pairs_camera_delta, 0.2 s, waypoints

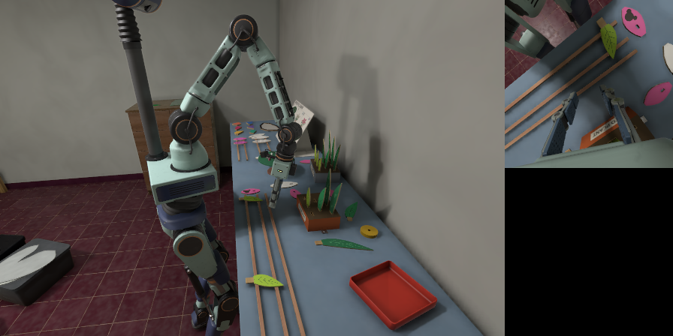R 88 121 1015, -15 86 49, 29 -43 85, 52. Base. Camera 1460, -4 -90 -43

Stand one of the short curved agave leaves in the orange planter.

position x=-14 y=-16 z=+14 rotation rx=+2.0 ry=-2.9 rz=+5.8 | base forward=+0 left=+0 turn_left=+0.0
